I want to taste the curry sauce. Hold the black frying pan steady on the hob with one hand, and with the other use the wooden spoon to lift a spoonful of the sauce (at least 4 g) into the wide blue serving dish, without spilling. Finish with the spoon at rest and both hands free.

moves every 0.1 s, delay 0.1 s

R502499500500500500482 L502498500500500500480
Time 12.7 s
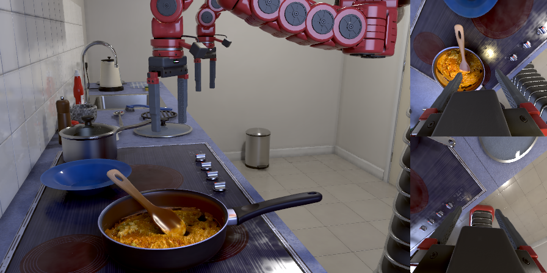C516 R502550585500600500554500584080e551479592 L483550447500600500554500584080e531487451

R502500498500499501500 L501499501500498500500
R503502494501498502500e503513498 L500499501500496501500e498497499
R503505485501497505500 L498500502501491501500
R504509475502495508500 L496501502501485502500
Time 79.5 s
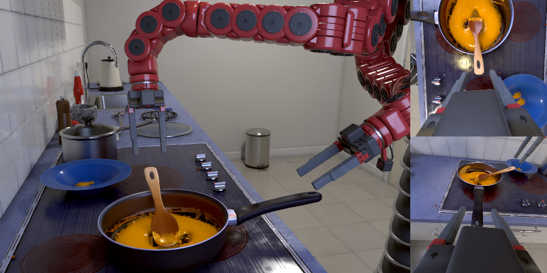C516 R553573430417553485482500598062e626536488 L469570461508595471404499471054e512494478

hold
hold
hold
hold
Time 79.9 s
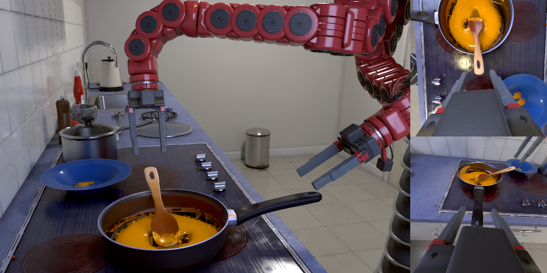C516 R553573430417553485482500598062e626536488 L469570461508595471404499471054e512494478

hold
hold
hold
hold
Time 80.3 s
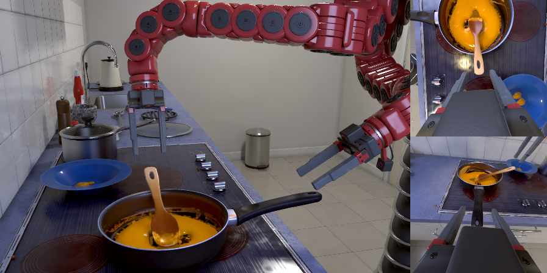C516 R553573430417553485482500598062e626536488 L469570461508595471404499471054e512494478

hold
hold
hold
hold
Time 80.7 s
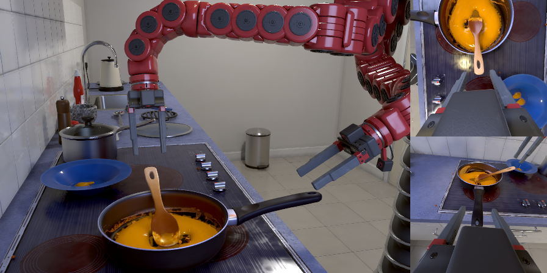C516 R553573430417553485482500598062e626536488 L469570461508595471404499471054e512494478

hold
hold
hold
hold
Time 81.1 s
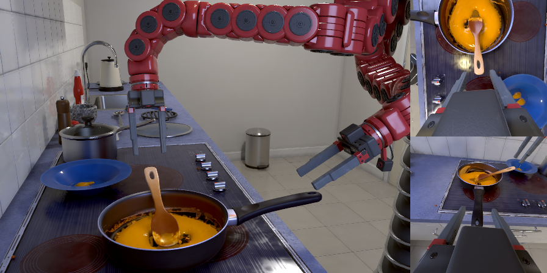C516 R553573430417553485482500598062e626536488 L469570461508595471404499471054e512494478

hold
hold
hold
hold
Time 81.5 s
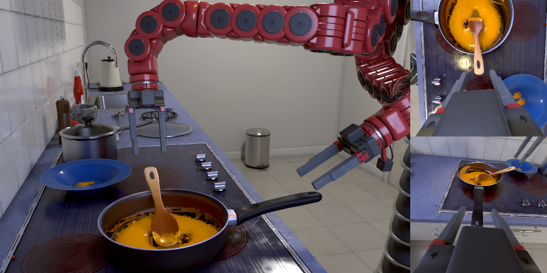C516 R553573430417553485482500598062e626536488 L469570461508595471404499471054e512494478

hold
hold
hold
hold
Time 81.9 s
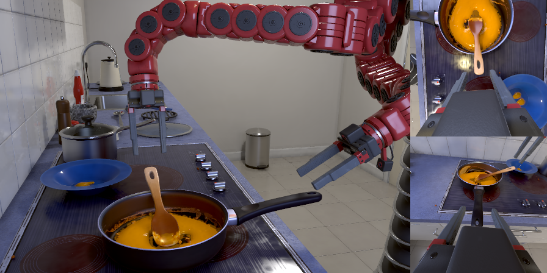C516 R553573430417553485482500598062e626536488 L469570461508595471404499471054e512494478

hold
hold
hold
hold
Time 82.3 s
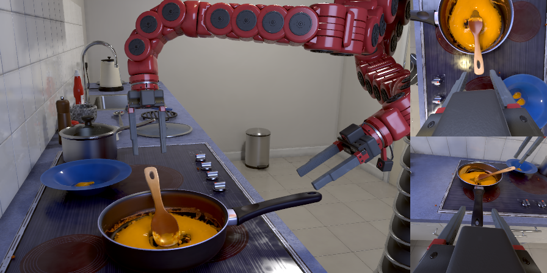C516 R553573430417553485482500598062e626536488 L469570461508595471404499471054e512494478

hold
hold
hold
hold
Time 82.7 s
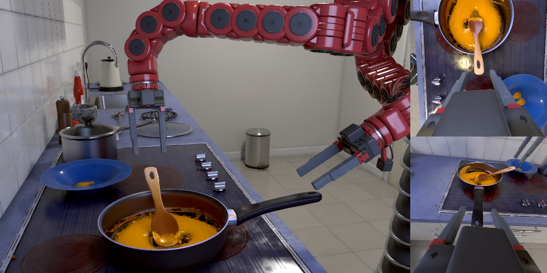C516 R553573430417553485482500598062e626536488 L469570461508595471404499471054e512494478

hold
hold
hold
hold
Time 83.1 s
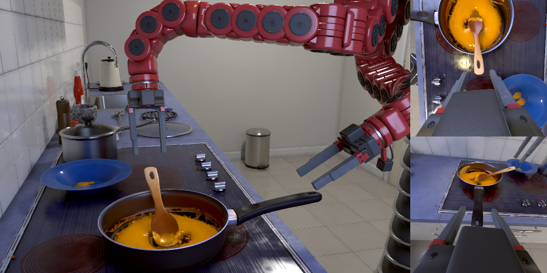C516 R553573430417553485482500598062e626536488 L469570461508595471404499471054e512494478

hold
hold
hold
hold
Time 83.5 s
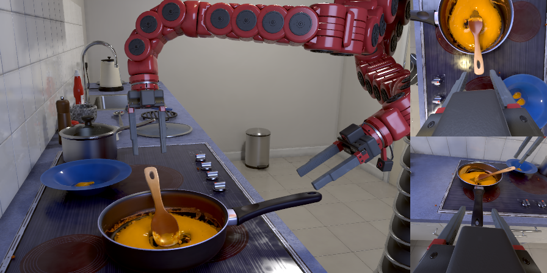C516 R553573430417553485482500598062e626536488 L469570461508595471404499471054e512494478

hold
hold
hold
hold
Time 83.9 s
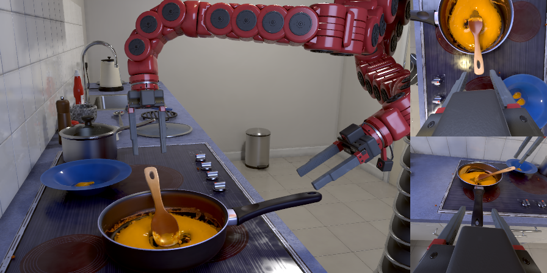C516 R553573430417553485482500598062e626536488 L469570461508595471404499471054e512494478

hold
hold
hold
hold
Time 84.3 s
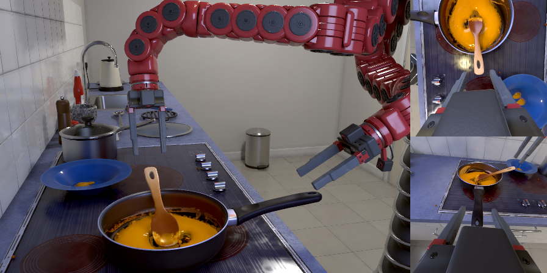C516 R553573430417553485482500598062e626536488 L469570461508595471404499471054e512494478

hold
hold
hold
hold
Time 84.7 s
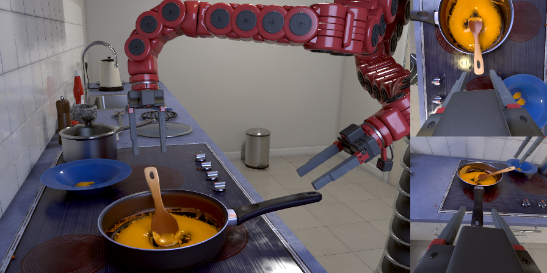C516 R553573430417553485482500598062e626536488 L469570461508595471404499471054e512494478

hold
hold
hold
hold
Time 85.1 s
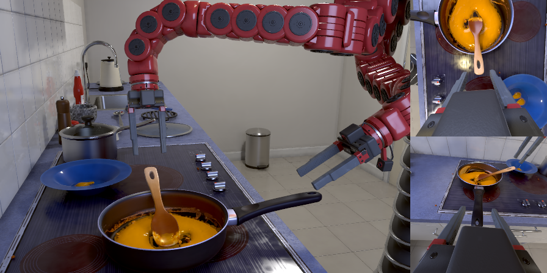C516 R553573430417553485482500598062e626536488 L469570461508595471404499471054e512494478

hold
hold
hold
hold
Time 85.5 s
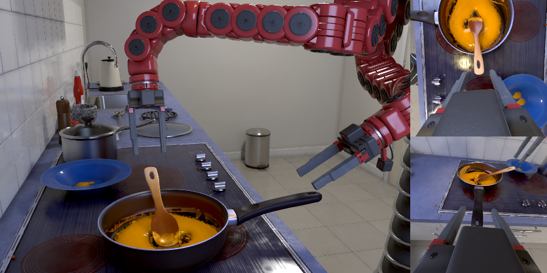C516 R553573430417553485482500598062e626536488 L469570461508595471404499471054e512494478

hold
hold
hold
hold
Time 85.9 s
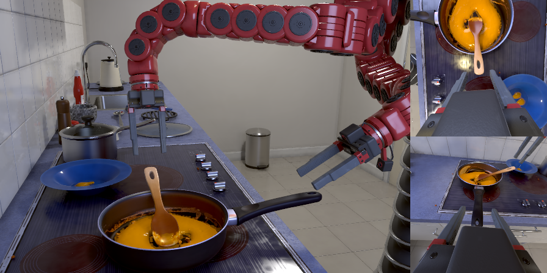C516 R553573430417553485482500598062e626536488 L469570461508595471404499471054e512494478

hold
hold
hold
hold
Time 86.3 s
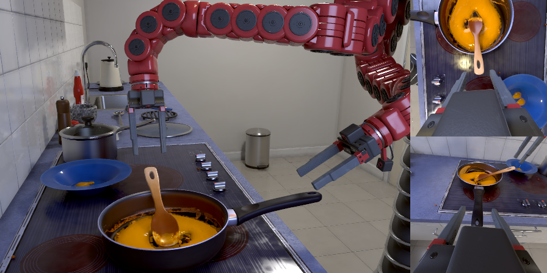C516 R553573430417553485482500598062e626536488 L469570461508595471404499471054e512494478

hold
hold
hold
hold
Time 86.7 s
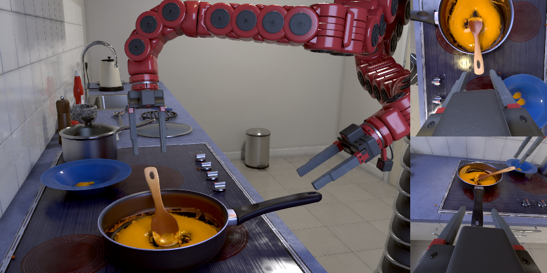C516 R553573430417553485482500598062e626536488 L469570461508595471404499471054e512494478

hold
hold
hold
hold
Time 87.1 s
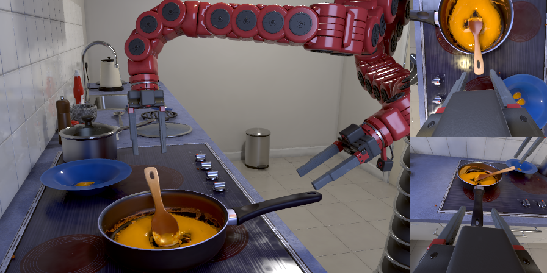C516 R553573430417553485482500598062e626536488 L469570461508595471404499471054e512494478

hold
hold
hold
hold
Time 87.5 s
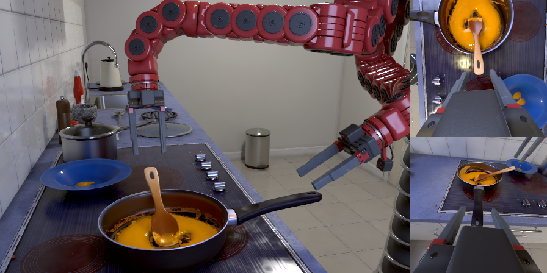C516 R553573430417553485482500598062e626536488 L469570461508595471404499471054e512494478

hold
hold
hold
hold
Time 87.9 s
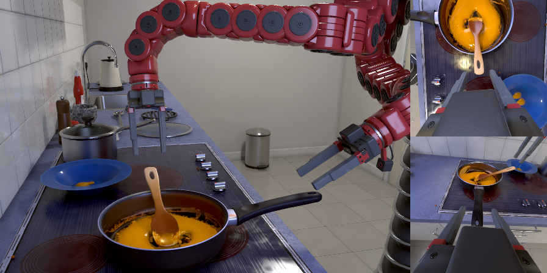C516 R553573430417553485482500598062e626536488 L469570461508595471404499471054e512494478

hold
hold
hold
hold
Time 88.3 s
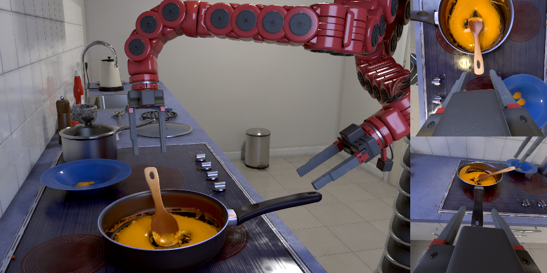C516 R553573430417553485482500598062e626536488 L469570461508595471404499471054e512494478

hold
hold
hold
hold
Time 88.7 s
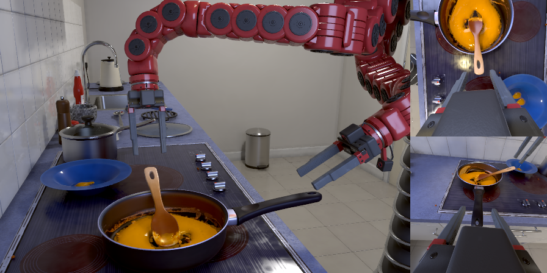C516 R553573430417553485482500598062e626536488 L469570461508595471404499471054e512494478

hold
hold
hold
hold
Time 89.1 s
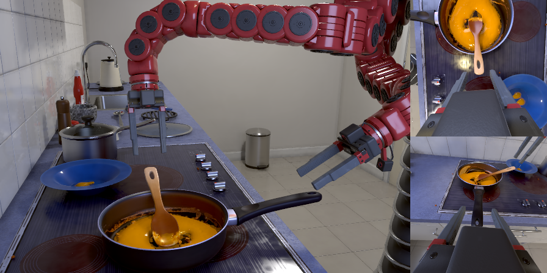C516 R553573430417553485482500598062e626536488 L469570461508595471404499471054e512494478

hold
hold
hold
hold
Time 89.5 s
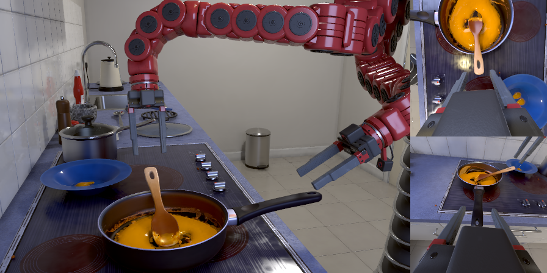C516 R553573430417553485482500598062e626536488 L469570461508595471404499471054e512494478

hold
hold
hold
hold
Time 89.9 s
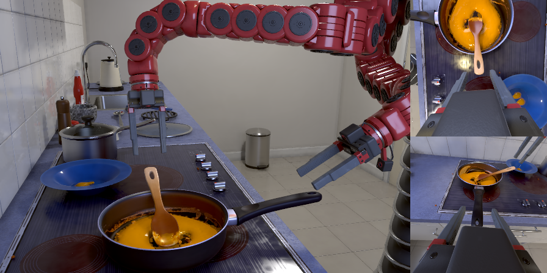C516 R553573430417553485482500598062e626536488 L469570461508595471404499471054e512494478

hold
L498499504500504500468
L494499509499508500500
L488500517499514500500
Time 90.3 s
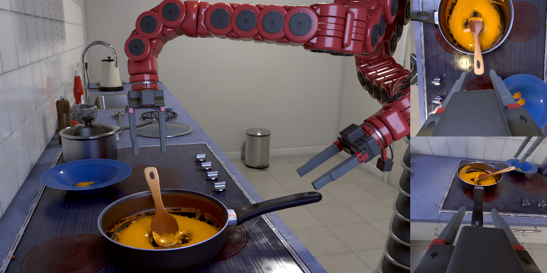C516 R553573430417553485482500598062e626536488 L469570461508595471404500473050e512494479

L484501522498519500500
L481501526498522500500
Re498499500 L479502528498524500500e493510524
L478502530498524500500e494510523
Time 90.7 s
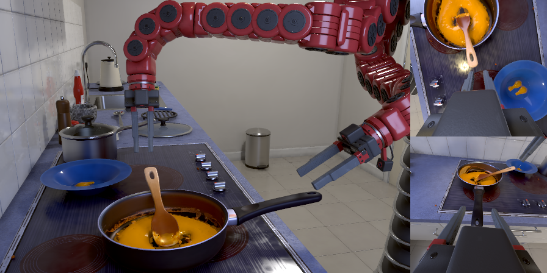C516 R553573430417553485482500598062e626536488 L464571467503595468400500491022e510493484

L480503532498525500500e495510524
L482505534499525500500
L485506536499525500500
L486508537500525501500
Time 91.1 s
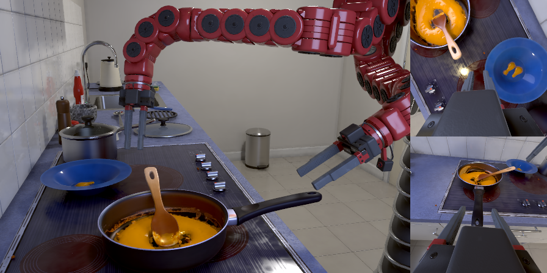C516 R553573430417553485482500598062e626536488 L455572479493594467403501523022e508496494

L486509538500525501500
L486509538501524501500
L487509538501524501500
L489511536500524501500
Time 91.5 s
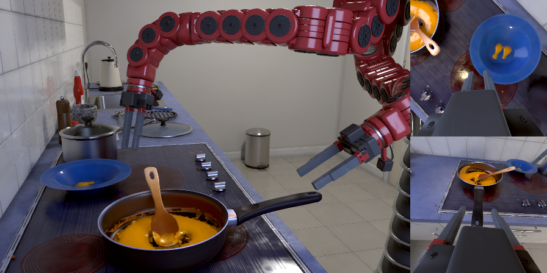C516 R553573430417553485482500598062e626536488 L450576492483594470414500550022e508498501

L491513534500525501500
L492514533500525501500
L494515532500525501500
L494515531500525501500
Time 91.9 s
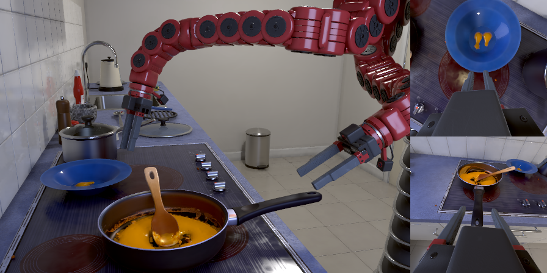C516 R553573430417553485482500598062e626536488 L446581504475594476432501573022e508500505

L494514530500523501500
L495511525500519501500
L497508519500514501500
L499504509500508501500
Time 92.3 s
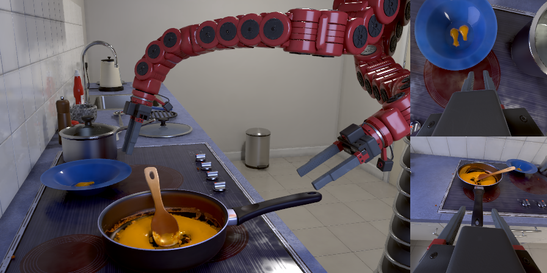C516 R553573430417553485482500598062e626535487 L444586514469594483453500588022e508503509

L501501504500504501500
hold
hold
hold
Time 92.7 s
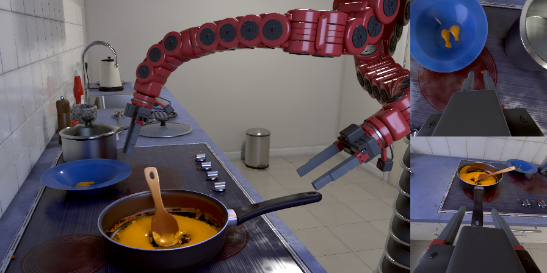C516 R553573430417553485482500598062e626535487 L444587515468593484457500590022e509503509

hold
hold
hold
hold
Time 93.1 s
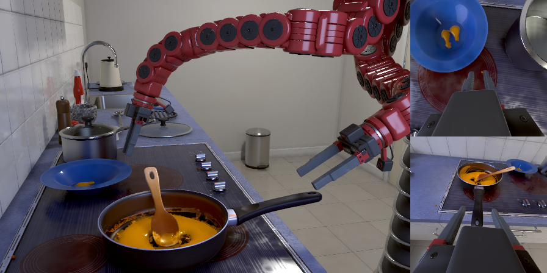C516 R553573430417553485482500598062e626535487 L444587515468593485457500590022e509503509

hold
L501498501
hold
L501499501
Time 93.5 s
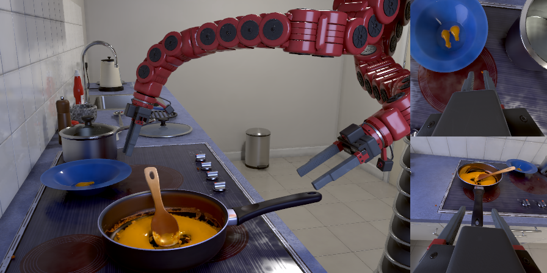C516 R553573430417553485482500598062e626536487 L444587515468593485457500590022e509503509

L499507502
L496518503
L495528505
L496532505
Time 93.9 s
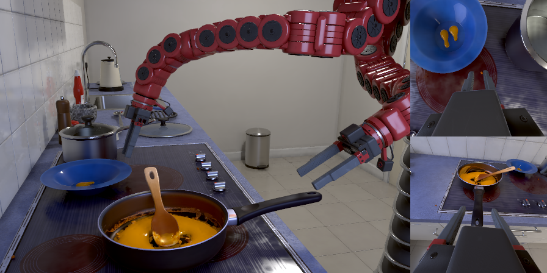C516 R553573430417553485482500598062e626536488 L442591516468593485457500590022e507507510

L499527503
L501519501
L502509500
hold
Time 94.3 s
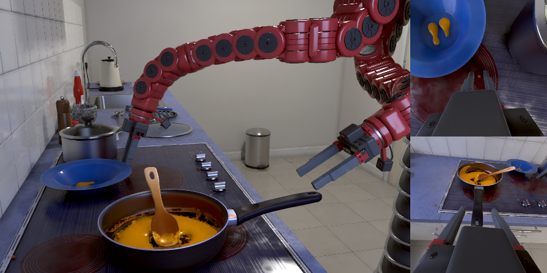C516 R553573430417554485482500598062e626535487 L441600517468593484457500590022e506514512

hold
L501499500500500500485
hold
hold
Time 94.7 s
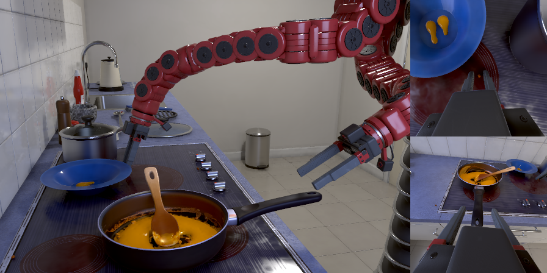C516 R553573430417553485482500598062e626535487 L441600517468593485457500590016e506514512

hold
hold
L502493500
L501485499
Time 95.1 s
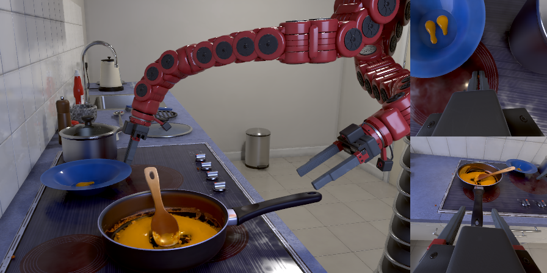C516 R553573430417553485482500598062e626535487 L441600517468593485457500590004e506514512

L501472497500502501500
L502462491500503500500
L505460477500505500500e508471473
L507464462500507500500
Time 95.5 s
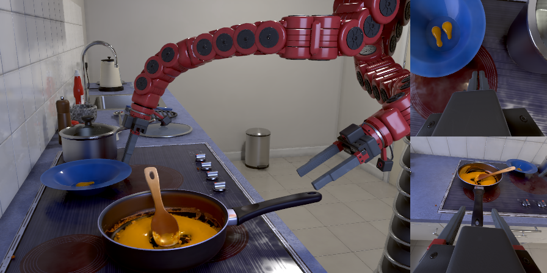C516 R553573430417553485482500598062e626535487 L441592515467593485459500591004e507505508

L509471449500509500500
L509477441500509499500e516489446
L509483438500509499500e517498444
L508487437501509500500e514495446
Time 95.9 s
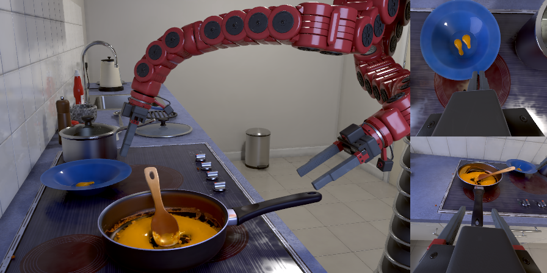C516 R553573430417553485482500598062e626536488 L444583498466593488468501595004e513500491

L509493435501508500500e511490450
L509495435500508500500e513498450
L510496434500507500500e515511448
L511497435500508500500
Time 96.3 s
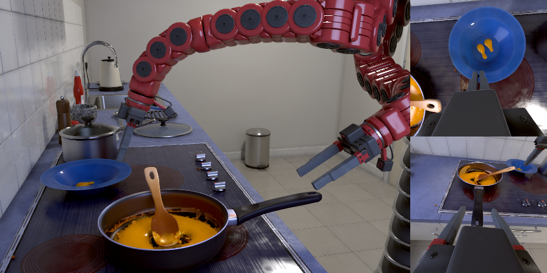C516 R553573430417553485482500598062e626536488 L446580476465593491477500597004e518499474

L514497435501507500500
L519497436500507499500
L524498438500507499500
Re498498499 L526497439500507499500e521502456
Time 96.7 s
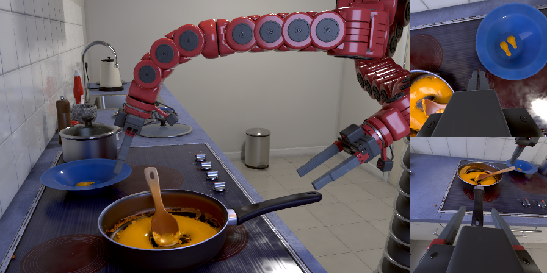C516 R553573430417554485482500598062e626536488 L451580454465594495486500599004e525502458

L528500441500507499500e522505458
L528504444500507499500e520507461
L528512451500507499500e517512465
L526520459500506499500
